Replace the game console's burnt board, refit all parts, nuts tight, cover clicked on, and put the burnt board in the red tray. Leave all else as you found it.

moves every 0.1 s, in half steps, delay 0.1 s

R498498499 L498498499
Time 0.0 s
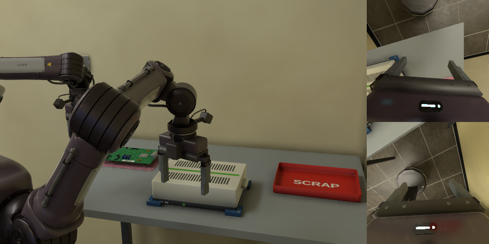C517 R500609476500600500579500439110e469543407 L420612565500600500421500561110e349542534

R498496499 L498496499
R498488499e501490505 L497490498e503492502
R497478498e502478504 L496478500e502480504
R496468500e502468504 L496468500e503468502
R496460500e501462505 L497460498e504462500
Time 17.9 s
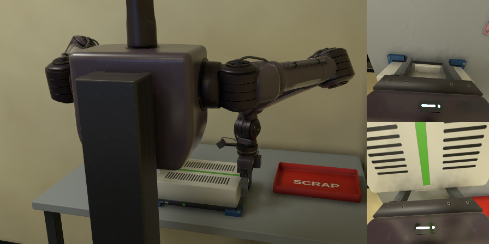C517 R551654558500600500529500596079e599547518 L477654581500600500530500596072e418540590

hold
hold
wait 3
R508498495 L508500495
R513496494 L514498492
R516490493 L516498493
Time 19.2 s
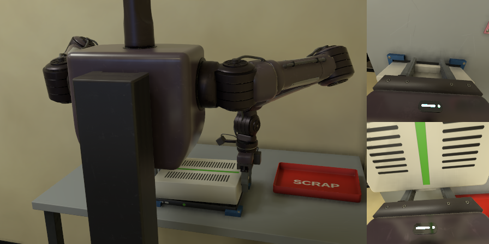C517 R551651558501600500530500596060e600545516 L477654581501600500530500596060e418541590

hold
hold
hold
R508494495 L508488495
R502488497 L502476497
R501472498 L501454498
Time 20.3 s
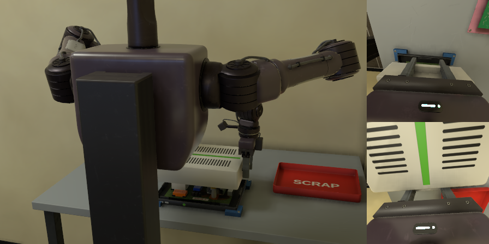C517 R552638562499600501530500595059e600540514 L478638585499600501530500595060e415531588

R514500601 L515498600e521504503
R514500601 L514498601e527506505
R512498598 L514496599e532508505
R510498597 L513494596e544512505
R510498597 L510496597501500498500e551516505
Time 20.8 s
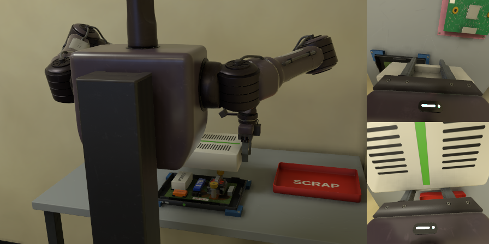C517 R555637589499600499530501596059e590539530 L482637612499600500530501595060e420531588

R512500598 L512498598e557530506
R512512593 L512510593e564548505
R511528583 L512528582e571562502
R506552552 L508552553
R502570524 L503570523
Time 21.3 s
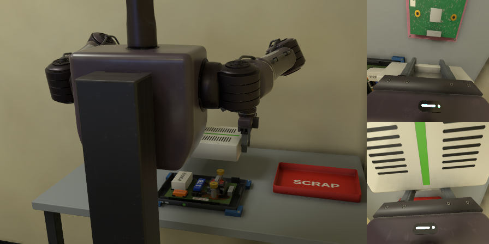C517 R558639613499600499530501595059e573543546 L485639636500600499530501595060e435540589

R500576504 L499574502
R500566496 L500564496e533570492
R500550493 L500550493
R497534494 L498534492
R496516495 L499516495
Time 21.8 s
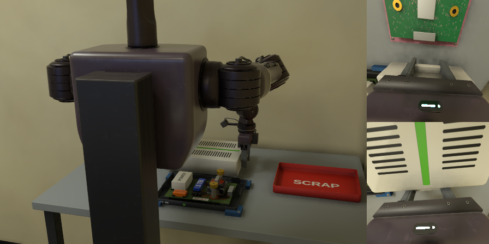C517 R560658619499600500530500595059e565555550 L486657642500600500530500595060e442555588

hold
hold
L500498493
hold
R499502495500500500525 L500500493500500500525
hold
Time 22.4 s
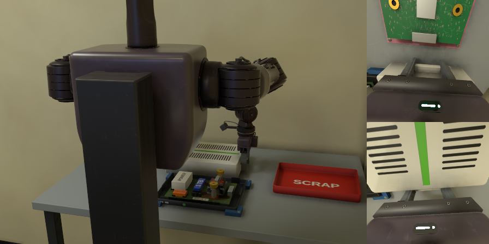C517 R559660619500600500530500596059e563557551 L486660642500600500530500595060e443557588

hold
hold
hold
hold
hold
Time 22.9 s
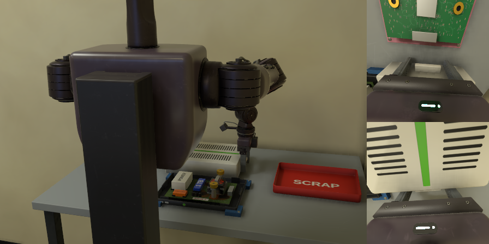C517 R559660619500600500529500596085e563557551 L486660642500600500530500595085e443557588

hold
hold
hold
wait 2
R500498493 L497498494
hold
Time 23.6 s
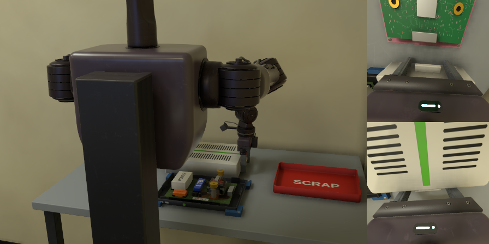C517 R559660619500600500530500596084e563557551 L486660642500600500530500595085e443557588

R500496493
hold
hold
R499476497 L496478495
R498452496 L496454495
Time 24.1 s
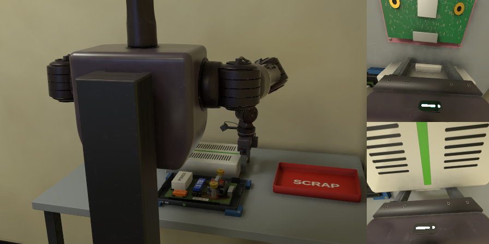C517 R559660618500600500530500596084e564557551 L486660642500600500530500595085e442557588

R499432495 L496432495
R495426488500502500495e512452495 L498424487500506500497
R484436468500514500500e528456484 L492438463499528502500
R470456440498528499488 L487460432499554502500
R460478423500538500500 L483480411500574500500
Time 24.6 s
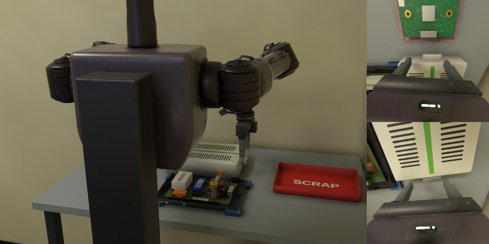C517 R557643614500600500537500593073e571545547 L485643637500600500544500590082e435545590

R453492414500544500492 L481490403500584500491e451458496
R452498409500546500500 L480498400498586499500e466462494
R451498410499546502493e532506473 L483498399497586501495e469468493
R453500411499546502500e521492480 L483498399499586502500e476474493
R451500413500546500493e516494484 L482498401500584500496e482474492
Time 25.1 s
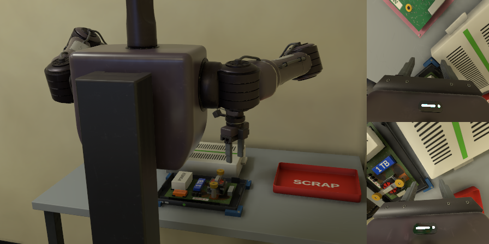C517 R544641591500600501571500570057e585545536 L480641610500600500595500532068e420534589

R451500410498546499500e516506484 L483498404498582499500
R451498410497546501492e512512488 L483496411498574499500
R451498410499546502500e511508490 L486498429500546500500
R453498414500546500496e504494498 L492498451500520500500
R458502422500540500500e498494503 L496500475
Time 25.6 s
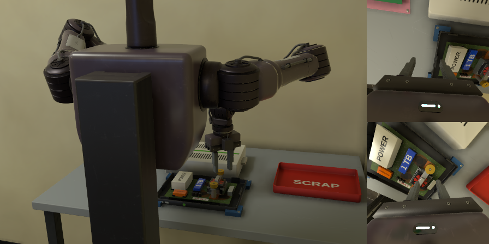C517 R531641567500600500594500534038e589545532 L476641588500600501596500471064e416527587

R463502434499530502500e491504507
R472506449497518501500
R483506466
R491502483500502500500
R497500494
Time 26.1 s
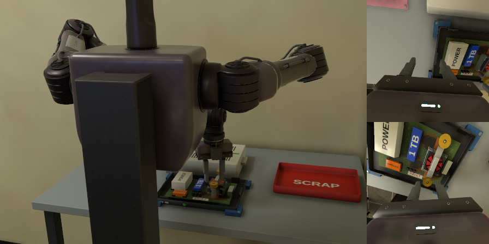C517 R524642553500600500599500515038e588546533 L476641586500600500595500470064e416527587

hold
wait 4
R500500500 L501500498
R499500502
hold
hold
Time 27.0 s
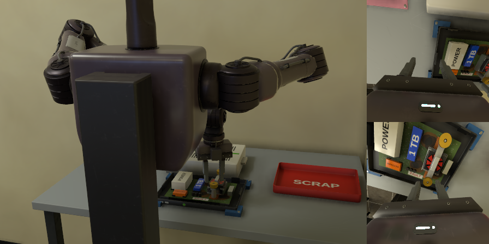C517 R524642554500600500599500515038e588546533 L476641586500600500596500470064e416527587

L498498499
R499500497500502500500
R499506497500518500500
R499514497500536500500
R499522497500532500500
R499524497500520500476
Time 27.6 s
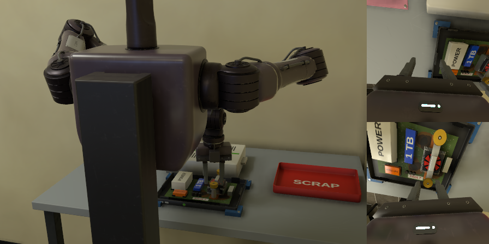C517 R524645553500600500600500498038e588548533 L476641586500600500595500470064e416527587

R499516497500510500500
hold
hold
hold
hold
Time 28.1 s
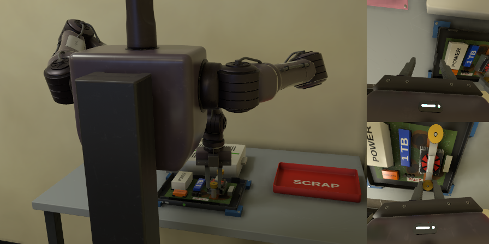C517 R524648553500600499600500491024e588550534 L476641586500600500596500470064e416527587

hold
hold
R498498499500454500500e495488504 Le503502502
R498498499502408501500
R498498499502390501500
R498498499500390500500e493476508
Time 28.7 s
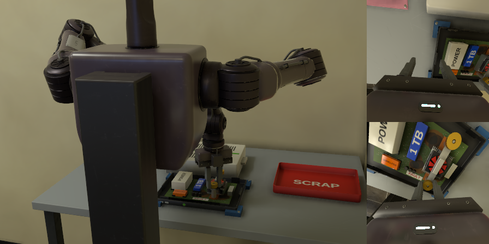C517 R524648553500600500594500535024e587548534 L476641586500600500596500470064e416527587

R498498499500390500500
R498498499500390500500
R498498499500390500500e495480504
R498498499500390500500
R498498499500390500500e489476507
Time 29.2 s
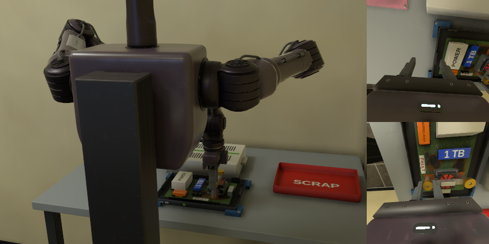C517 R524648553500600500517500598024e585543536 L476641586500600500595500470064e416527587

R498498499500390500500
R498498499500390500500
R498498499500390500500e490476506
R498498499500390500500
R498498499500390500500e500494500
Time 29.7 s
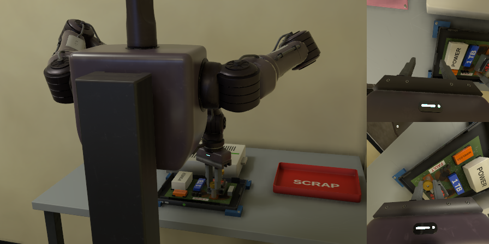C517 R524648553500600500424500565024e582537538 L476641586500600500596500470064e416527587

R498498499500390500500
R498498499500390500500e500496500
R498498499500390500500e506504497
R498498499500390500500
R498498499500390500500e500500500
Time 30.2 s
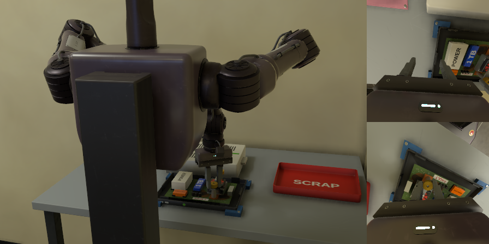C517 R524648553500600500406500467024e582536538 L476641586500600500596500470064e416527587

R498498499500390500500e500502500
R498498499500390500500
R498498499500390500500e500502500
R498498499500390500500
R498498499500390500500e496498502
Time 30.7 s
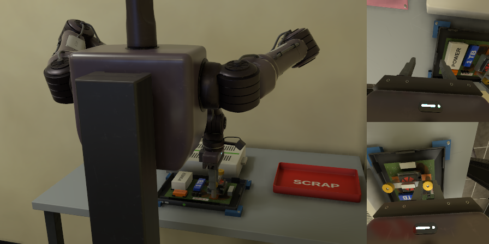C517 R524648553500600500481500402024e582535538 L476641586500600500596500470064e416527587

R498498499500390500500e503506499
R498498499500390500500
R498498499500392500500
R498498499500398500500
R498498499500436500500
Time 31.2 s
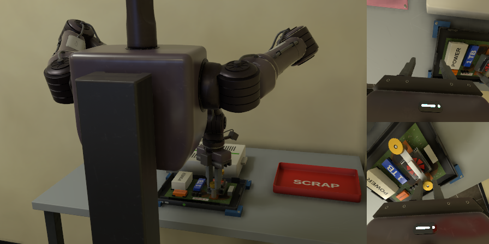C517 R524648553500600500567500426024e581534538 L476641586500600500595500470064e416527587

R498498499500478500500
hold
hold
R498498499500502500510
hold
hold
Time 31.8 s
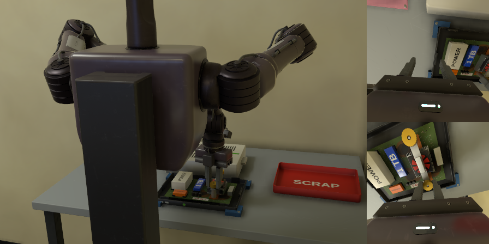C517 R524648553500600500586500449024e580532539 L476641586500600500596500470064e416527587

R499498497
R500498496500508500500
R500498496500546500500
R499500497500588500500
R498500499500608500500
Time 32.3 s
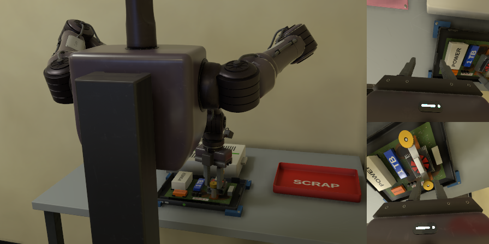C517 R523647553500600500577500436034e581533538 L476641586500600500596500470064e416527587

R501500498500610500500
R501500498500610500500e510518494
R499498497500610500500
R499498497500610500500
R498500499500612500500
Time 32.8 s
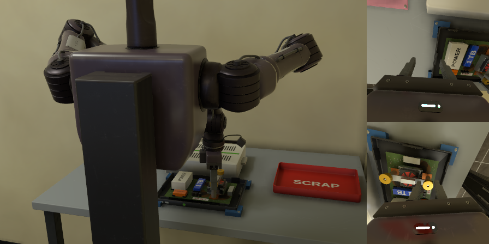C517 R524647553500600500485500401034e584539537 L476641586500600500596500470064e416527587

R500500500500612500500
R501498498500610500500e505518496
R499498497500610500500
R498498496500610500500
R498500496498610499500
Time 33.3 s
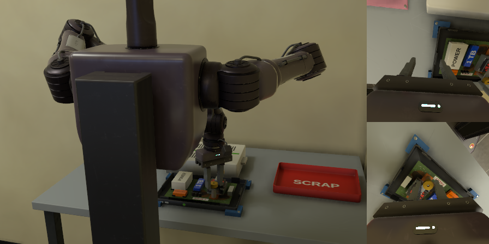C517 R524647553499600500407500464034e587545535 L476641586500600500596500470064e416527587

R498500499498610499500e502518501
R500500500501610498500
R501498498501610498500
R499498497500612500500e504506498
R499500497500612500500e498492503
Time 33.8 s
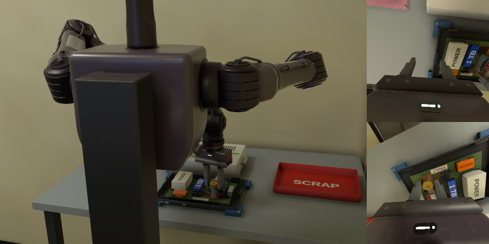C517 R524647553500600500422500562034e588551533 L476641586500600500596500470064e416527587

R498500499500610500500
R498498499500610500500e501508498
R499498497500610500500e496494502
R499498497500610500500e498490503
R499498497500610500500
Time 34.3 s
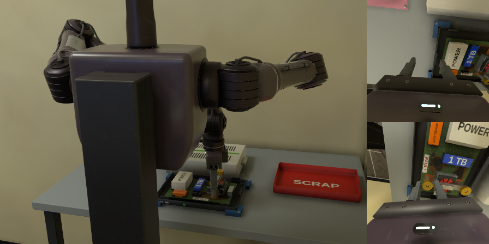C517 R523647553500600500515500599034e588550533 L476641586500600500596500470064e416527587

R498498499500610500500e498510499
R499500497498612499500e497494505
R499500497500610500500
R498500499500610500500e501508498
R499500497500602500500
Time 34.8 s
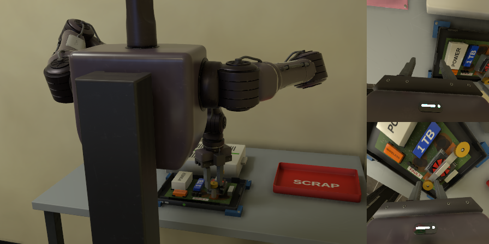C517 R523647553500600500593500537034e588551533 L476641586500600500596500470064e416527587

R500498500500564500500
R499498497500524500500
hold
R499500497500500500485
hold
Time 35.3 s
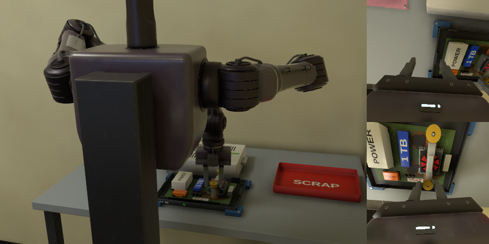C517 R523647553500600500599500488034e589553533 L476641586500600500596500470064e416527587

hold
hold
hold
R498498499
R498498499500492500500
R498498499500452500500
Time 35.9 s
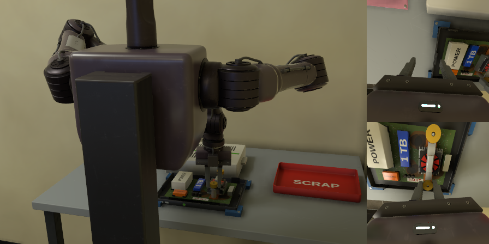C517 R524648553500600500599500488024e589553533 L476641586500600500596500470064e416527587

R498498499500412500500e496482507
R498498499500394500500
R498498499500390500500
R498498499500388500500e493484508
R498498499500390500500
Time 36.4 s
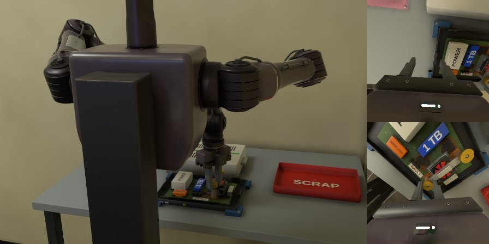C517 R524648553500600500574500568024e588549534 L476641586500600500596500470064e416527587

R498498499500390500500e494480506
R498498499500388500500
R498498499500390500500e491480507
R498498499500390500500
R498498499500390500500e491474507
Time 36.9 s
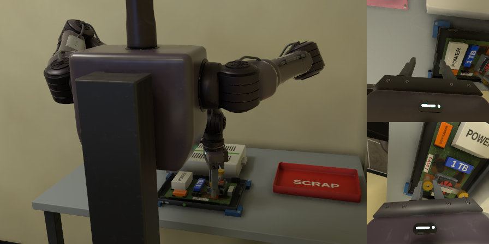C517 R524647553500600500478500598024e586544536 L476641586500600500595500470064e416527587

R498498499500390500500
R498498499500390500500
R498498499500390500500e490478506
R498498499500388500500
R498498499500388500500
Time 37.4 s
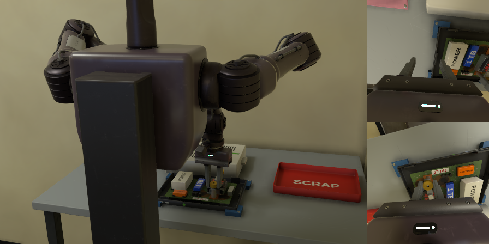C517 R524647553500600500405500530024e583538537 L476641586500600500596500470064e416527587

R498498499500390500500
R498498499500390500500e500498500
R498498499500390500500
R498498499500390500500e500508500
R498498499500390500500
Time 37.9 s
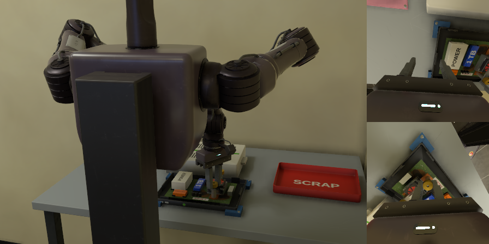C517 R524647553500600500426500432024e582535538 L476641586500600500596500470064e416527587

R498498499500390500500e500502500
R498498499500390500500e503504499
R498498499500390500500
R498498499500388500500e500504500
R498498499500388500500
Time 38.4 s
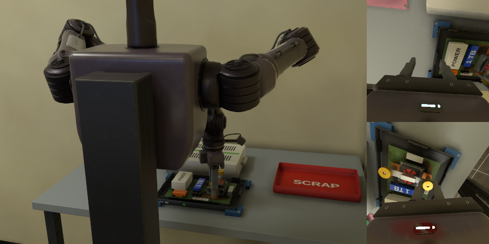C517 R524647553500600500521500402024e582535538 L476641586500600500596500470064e416527587

R498498499500390500500
R498498499500398500500
R498498499500436500500
R498498499500478500500
hold
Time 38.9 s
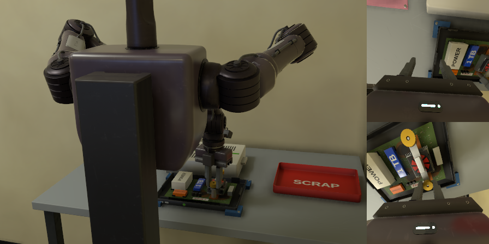C517 R524647553500600500585500447024e580532538 L476641586500600500596500470064e416527587

hold
R498498499500500500510
hold
hold
hold
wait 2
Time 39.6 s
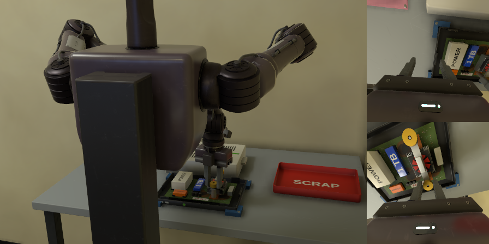C517 R523647553500600500586500449035e580532539 L476641586500600500596500470064e416527587

R500498496500508500500
R500500496500548500500
R499500497500590500500
R498500499500608500500
R501498498500610500500
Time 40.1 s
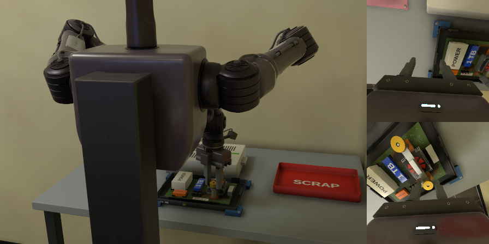C517 R523647553500600500563500422034e582535538 L476641586500600500596500470064e416527587

R501498498500610500500
R499500497500610500500e506520497
R498500499500610500500
R498498499500610500500
R499498497500610500500
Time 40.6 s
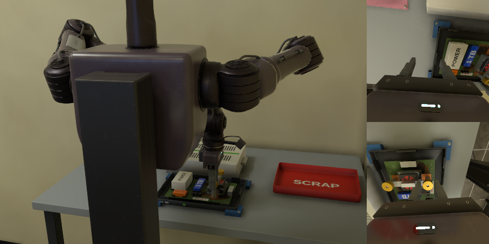C517 R523647553499600500465500406034e585541536 L476641586500600500596500470064e416527587

R501500498498610499500
R499500497498610499500e504514498
R499498497501610498500
R499498497501610498500
R498500499500610500500
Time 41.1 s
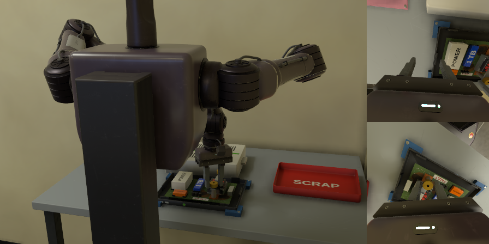C517 R524647553500600500401500483034e587546535 L476641586500600500596500470064e416527587

R498500499500610500500
R499498497500610500500e499514497
R499498497501610498500e498498503
R499498497500610500500e496492502
R498500499500610500500
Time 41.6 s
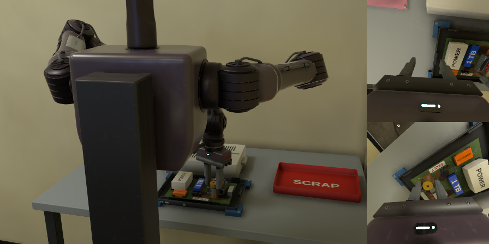C517 R524647553500600500436500577034e588550533 L476641586500600500596500470064e416527587

R501500498500612500500e499512497 L499500497
R501498498500610500500e499494502
R498498499500610500500e498494503
R497498498500610500500
R499500497500610500500e500502500
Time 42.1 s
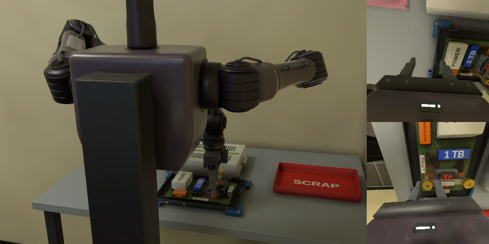C517 R524647553500600500535500594034e588550533 L476641586500600500595500470064e416527587

R499500497500612500500e498492503
R498498499500612500500
R499498497500610500500e502512497
R499500497500602500500
R500498500500564500500
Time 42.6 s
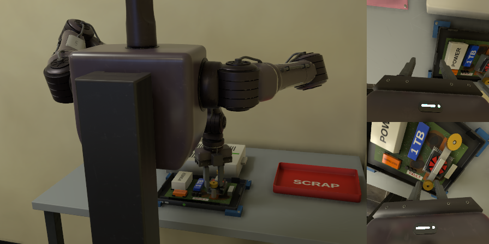C517 R523647553500600500599500517034e588551533 L476641586500600500596500470064e416527587

hold
R499500497500504500500
R499500497500500500485
hold
R498498499
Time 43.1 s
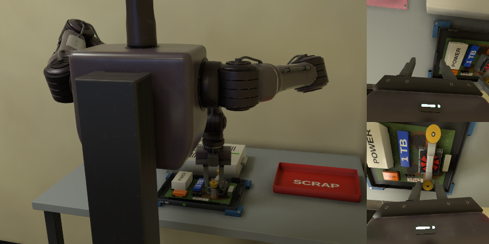C517 R524647553500600500599500488034e589553533 L476641586500600500596500470064e416527587

hold
hold
hold
R498498499500494500500
R498498499500454500495e500486504
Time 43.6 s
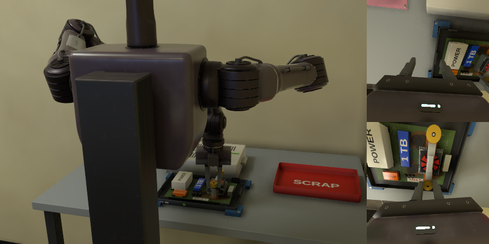C517 R524647553500600500599500488024e589553533 L476641586500600500595500470064e416527587

R498498499500412500500
R498498499500394500500
R498498499500390500500e496484507
R498498499502388501500
R499498497500390500500e494480506
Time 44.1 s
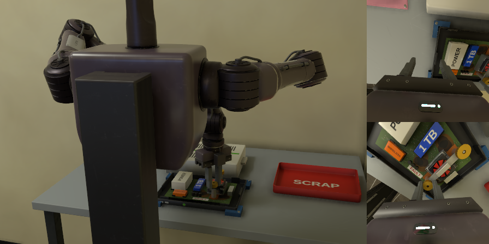C517 R523647553500600500580500560023e588549534 L476641586500600500596500470064e416527587

R499498497500390500500
R499498497500388500500e491478507
R499498497500388500500
R498498499500390500500
R498498499500390500500e491480507
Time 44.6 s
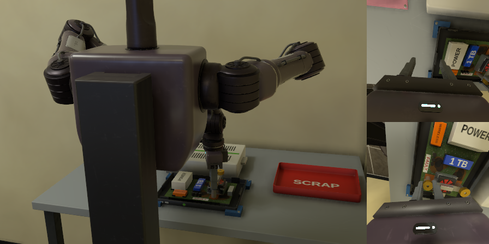C517 R523647553500600500488500599023e586544536 L476641586500600500596500470064e416528587

R498498499500390500500
R498498499500390500500e489476507
R498498499500388500500
R498498499500388500500
R498498499500390500500e487476506
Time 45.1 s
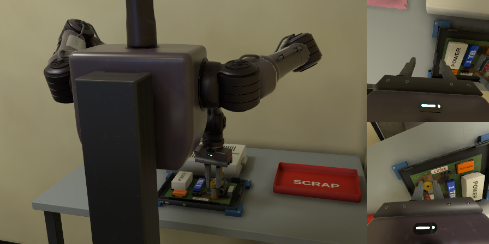C517 R524647553500600500408500540023e583538537 L476641586500600500596500470064e416527587

R498498499500390500500
R498498499500390500500e497498501
R498498499500390500500
R498498499500390500500e503510499
R498498499500388500500
